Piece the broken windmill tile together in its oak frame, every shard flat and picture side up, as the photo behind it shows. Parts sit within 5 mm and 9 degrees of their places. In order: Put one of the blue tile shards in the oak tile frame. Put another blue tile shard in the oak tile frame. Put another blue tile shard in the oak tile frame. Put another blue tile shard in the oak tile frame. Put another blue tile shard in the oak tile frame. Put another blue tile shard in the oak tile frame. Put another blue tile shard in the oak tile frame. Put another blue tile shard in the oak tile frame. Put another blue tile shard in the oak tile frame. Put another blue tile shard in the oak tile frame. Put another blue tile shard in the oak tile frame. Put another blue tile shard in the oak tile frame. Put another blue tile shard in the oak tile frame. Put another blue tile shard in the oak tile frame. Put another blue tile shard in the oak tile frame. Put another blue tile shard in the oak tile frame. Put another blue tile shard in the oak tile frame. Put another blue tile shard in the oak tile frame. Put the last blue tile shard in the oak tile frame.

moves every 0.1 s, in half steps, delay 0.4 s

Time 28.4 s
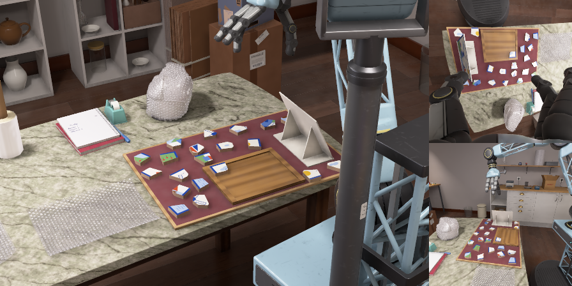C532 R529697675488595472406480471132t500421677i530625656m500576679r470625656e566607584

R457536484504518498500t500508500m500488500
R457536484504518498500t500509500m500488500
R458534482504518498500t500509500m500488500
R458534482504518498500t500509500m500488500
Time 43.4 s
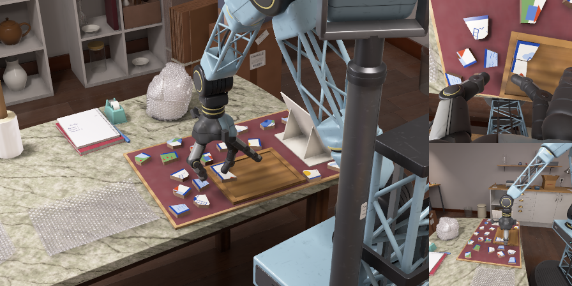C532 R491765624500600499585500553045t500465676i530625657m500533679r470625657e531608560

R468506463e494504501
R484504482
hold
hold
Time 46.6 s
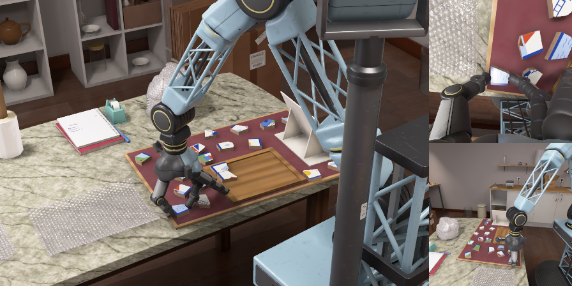C532 R473774603502600501584498555036t500468676i530622659m500527678r470622659e525611561

R500474500
R502462500i500494504r500494504
R515470508500492500500
R532486517500482500500i500495503r500495503
R557494528500470500500
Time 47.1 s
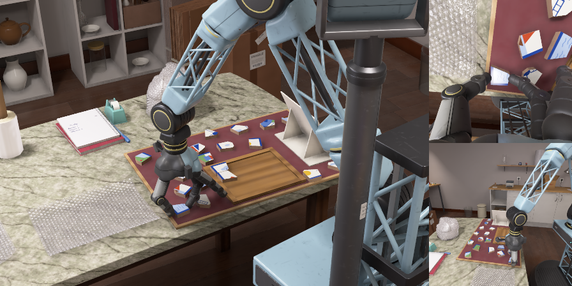C532 R473773603502600501584498555035t500469676i530613666m500527678r470613666e527610560

R577494538500458500500i500497502r500497502
R588494543498452502500
R592496545498450502500
R592498545498450500500
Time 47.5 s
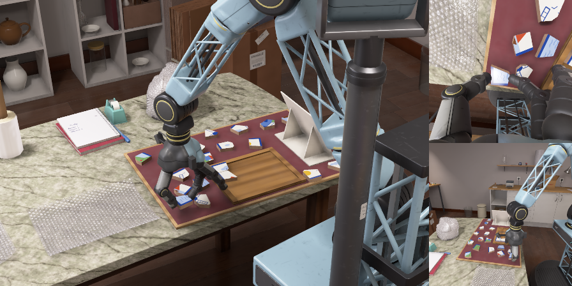C532 R478768605502600501578498562035t500469676i530608669m500527678r470608669e534607560

R590498543500450500500
R586498545500450500500
R588498543498450500500
R590500545498450500500
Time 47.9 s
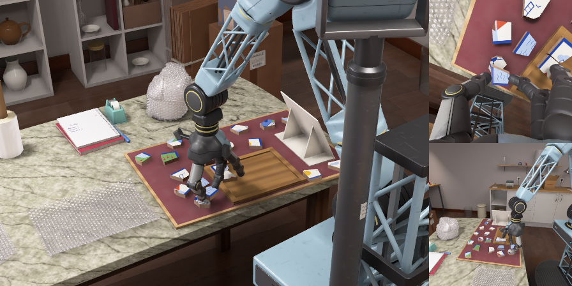C532 R497767614500600501551499586035t500469676i530606671m500527678r470606671e546604565

R592502545498450498500
R592502545498450498500
R590502545500450498500
R586502543500452498500e548502525
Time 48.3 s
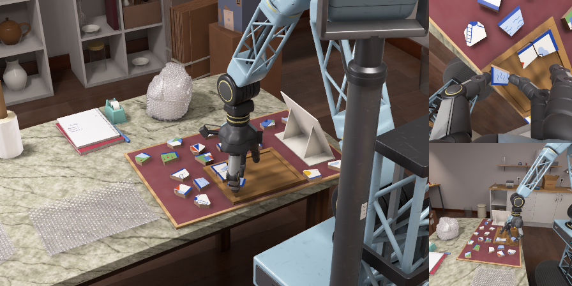C532 R516767624500600499515501599035t500469676i530606671m500527678r470606671e557603570

R577504538498458498500e544504527
R561504530498466500500e530504521
R538504520500478500500
R513500507
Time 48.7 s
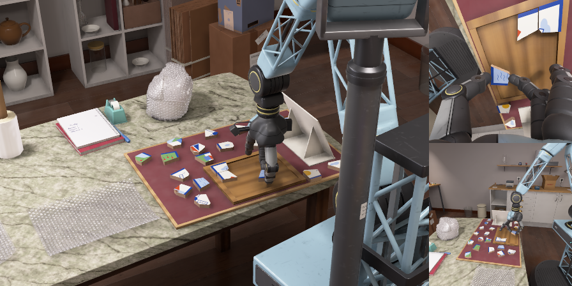C532 R536767633501600498477502597035t500469676i530606671m500527678r470606671e566603575

hold
R500500500
hold
hold
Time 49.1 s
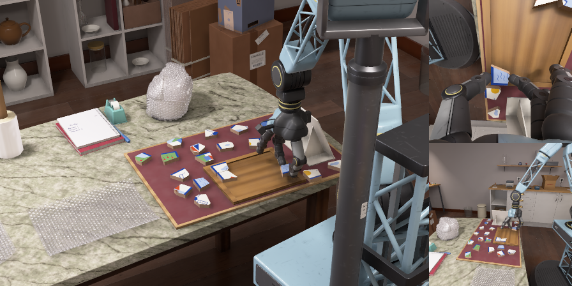C532 R547768638501600498456503590035t500469676i530606671m500527678r470606671e571604578

hold
hold
R500504502498498498500
R500510502496496496500
R500516502
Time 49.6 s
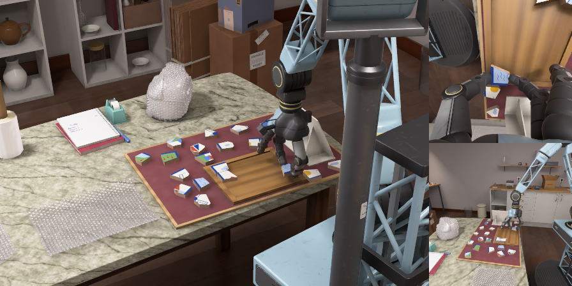C532 R547768639501600498457503590035t500469676i530606671m500527678r470606671e570604578

R500518500
R500514500
R500510500
R502506498
R504502498
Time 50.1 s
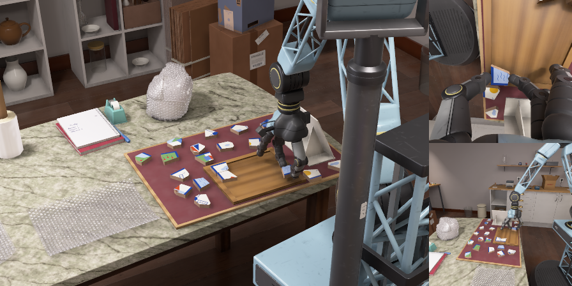C532 R547770639503600496455505589035t500469676i530606671m500527678r470606671e569606581

R504502498
hold
hold
Rt500503499m500495499
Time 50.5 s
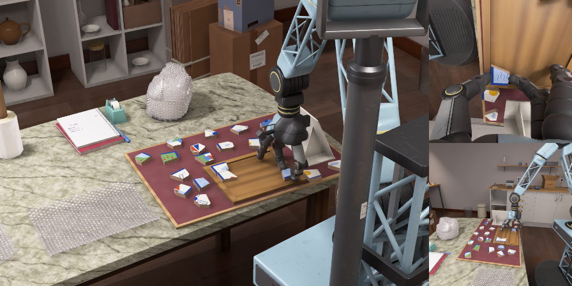C532 R548772639503600496455505589035t500469676i530606671m500527678r470606671e569606582

Rt500501500m500498500
Rt500499500m500501500
hold
Rt500498500
Rt500498500m500500499
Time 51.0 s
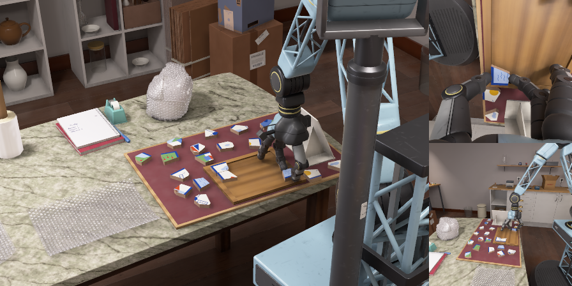C532 R548772639503600496455505589036t500469676i530606671m500528678r470606671e569606582

Rt500497500m500501499
Rt500496500
Rm500501500
R500502500i500502499m500501500r500502499
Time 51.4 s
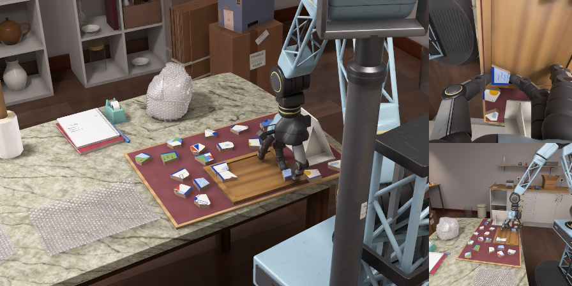C532 R548772639503600496455505589038t500469676i530606671m500530679r470606671e569606582

Rt500500501i500510493r500510493
Rt500501500i500514490r500514490
Ri500513490r500513490
Rt500499500i500509493m500503500r500509493
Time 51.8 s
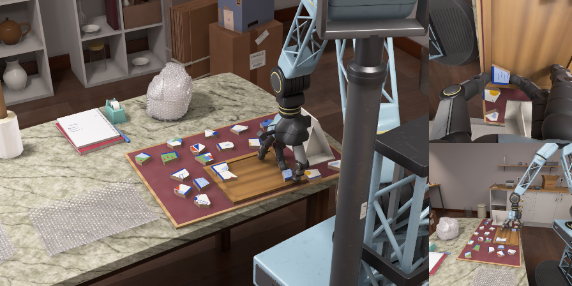C532 R548772639503600496455505589042t500466676i530606671m500530678r470606671e569606582

R500494500t500497500i500506495m500504500r500506495
R500484500
R500472498i500503498r500503498
R500466502
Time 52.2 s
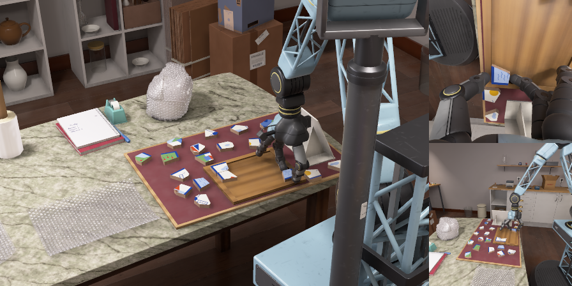C532 R548772639503600496455505589042t500466676i530619662m500531678r470619662e569606583

R492474515500504500500
R485488531502510502500
R474496554502518502500i500502498r500502498
R465496569502524502500
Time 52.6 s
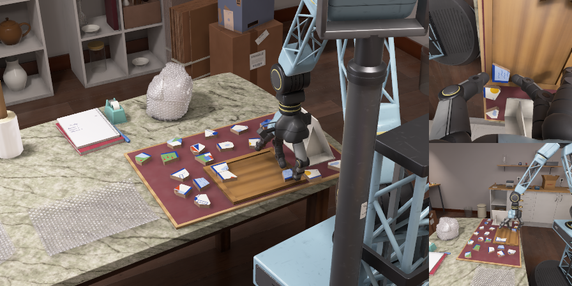C532 R548768639503600496455505589048t500463676i530625657m500535678r470625657e570604578

R457496586504528502500
R455498592504530502500
R452500596506530503500
R450502595506530501500
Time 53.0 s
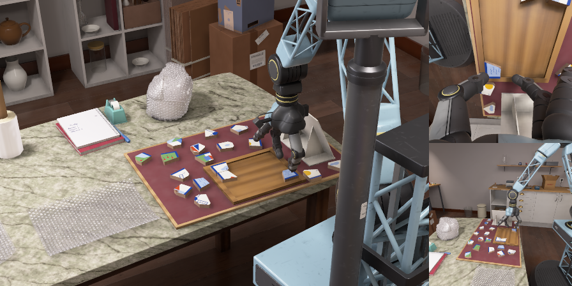C532 R544765647502600497465503593049t500463676i530623659m500535678r470623659e568607583

R457502586506528501500
R463506573504524500500
R474506554504518500500
R480506534504512500500
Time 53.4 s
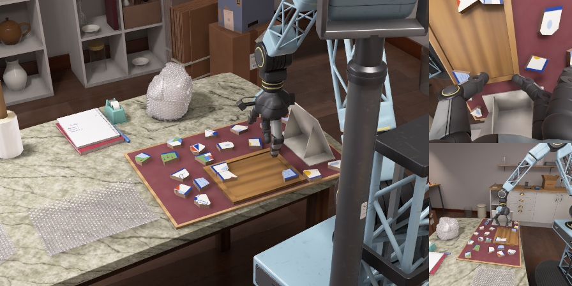C532 R534765668500600500486501599049t500463676i530623659m500535678r470623659e561614594

R492502517
hold
hold
hold
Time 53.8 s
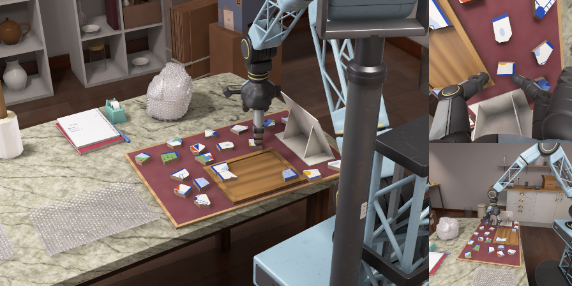C532 R527766682501600501503499600049t500463676i530623659m500535678r470623659e555619601

hold
hold
hold
R500514500
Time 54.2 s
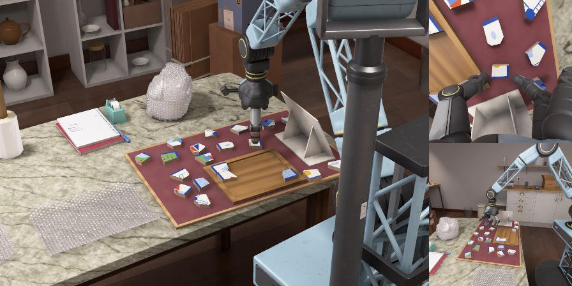C532 R526766684501600503504497600049t500463676i530623659m500535678r470623659e555620601

R502528502
R502534502
R502532502
R500524500
R500514500
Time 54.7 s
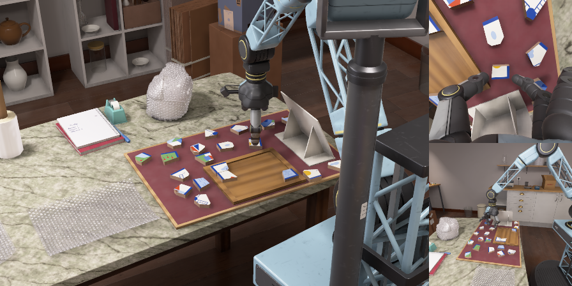C532 R526769684501600502504497600049t500463676i530623659m500535678r470623659e555621603

hold
R500504500t500499500
hold
hold
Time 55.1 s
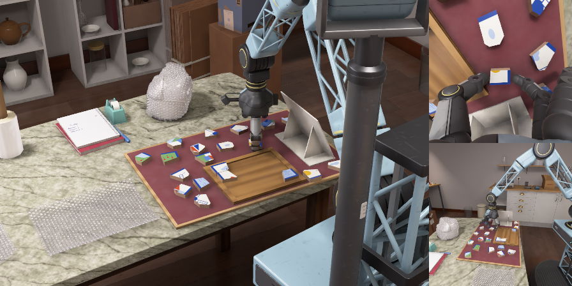C532 R527774684501600502504498600048t500463676i530623659m500535678r470623659e554623605

hold
R500502500
hold
Rt500499501
hold
Rt500498501
hold
R500502500
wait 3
Rt500503500i500502498m500497500r500502498
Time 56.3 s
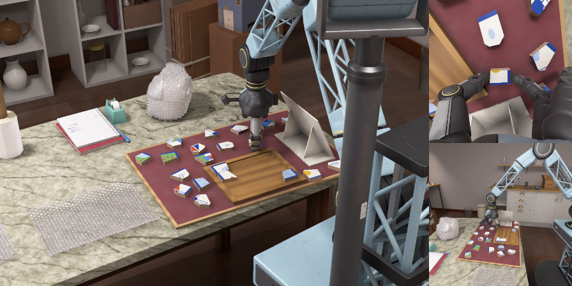C532 R527774684501600502504498600049t500462676i530623659m500535678r470623659e554623605

Rt500505500m500495500
hold
R500502500t500506500m500495500r500502498
Rt500506500m500495500
Rt500502500m500499500
Rt500504499i500501499m500495499r500501499
Rt500504498i500497502m500494498r500498502
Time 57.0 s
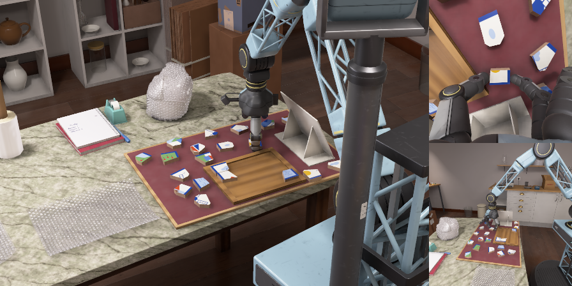C532 R527774684501600502504498600043t500465676i530622659m500531678r470622659e554623605

R500500500t500506498i500495504m500493498r500496504
R500494500i500495504r500495504
R500482500i500498501r500496503
R500466500t500505499r500496503
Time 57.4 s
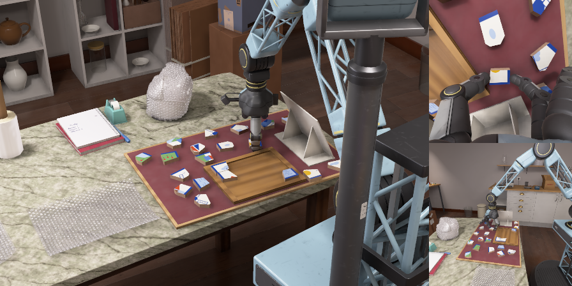C532 R527774684501600502504498600041t500466676i530620661m500530678r470621661e554623605

R503462494502498502500i500501499r500496503
R508474481502490500500
R515486467502480500500r500497502
R521492452502472500500e533474471
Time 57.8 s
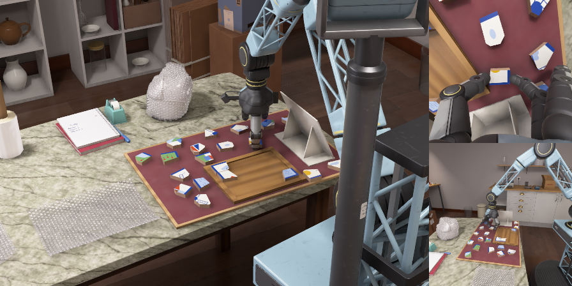C532 R527771684501600503504497600040t500466676i530611668m500529678r470615665e554621603

R528496443502468500500
R528500439504466500500r500498501
R524504444504468500500
R520506458502476500500r500497501
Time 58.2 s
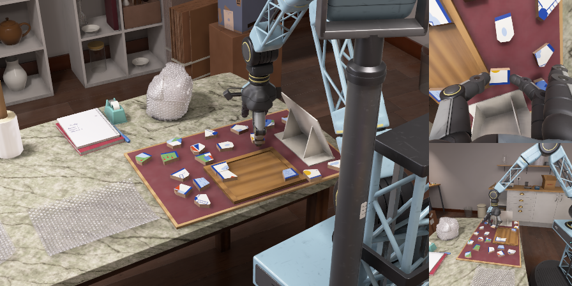C532 R529767677499600505491495599040t500466676i530609669m500530678r470611668e559616597

R513506473500486500500r500497502
Rr500496502
R500500496
R500500500498500500500
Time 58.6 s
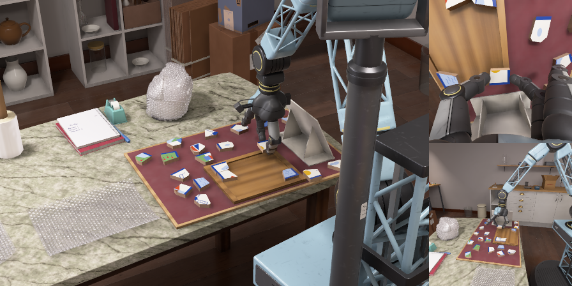C532 R534767665498600507468493594040t500466676i530609669m500530678r470609669e565611590

R500500500
hold
hold
hold
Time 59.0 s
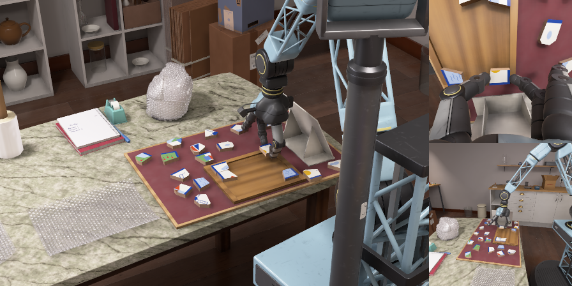C532 R535768664498600507466493594040t500466676i530609669m500530678r470605671e566610590

R502504504502498500500
R501510506
R502516504
R500518502
R500514500
R500510500
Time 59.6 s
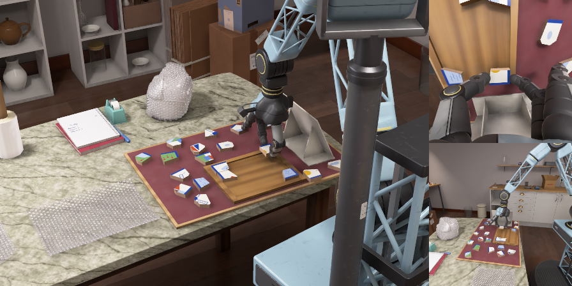C532 R535768664498600507465493593040t500466676i530609669m500530678r470605671e566611591

R502506502
R501504506
hold
hold
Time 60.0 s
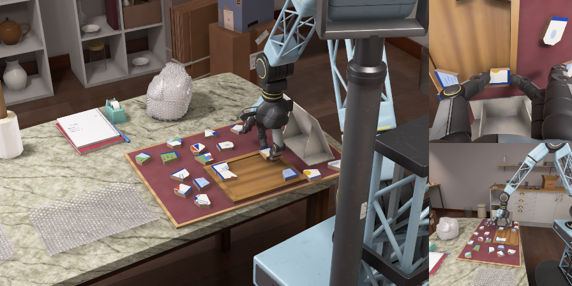C532 R535772665498600507465493593040t500466676i530609669m500530678r470605671e565612593

hold
Rt500502499i500502498m500497499
Rt500499500i500501500m500499500
Rm500501500
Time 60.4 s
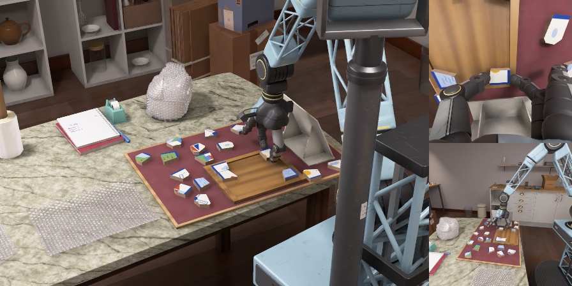C532 R535772665498600507465493593040t500466676i530609669m500530678r470605671e565613594

Rt500499500
Rt500499500i500501500m500501500
Rt500498500i500498502m500502500
Rt500496500i500498501m500503500
Ri500499500
Rt500496500i500501499
